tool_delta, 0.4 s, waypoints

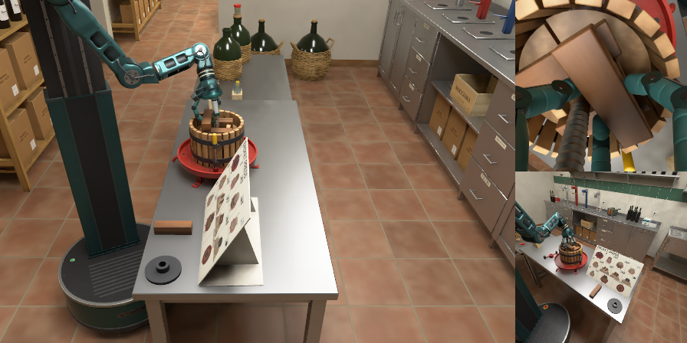R -168 755 1459, -1 100 0, -51 0 86, 42, tips 0 -27 151, 29 17 152, -24 14 151. Base. Camera 982, 1 57 82, 100 -2 0

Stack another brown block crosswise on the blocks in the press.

R500500502500500500486t500498500i494497498m500501500 B500500500
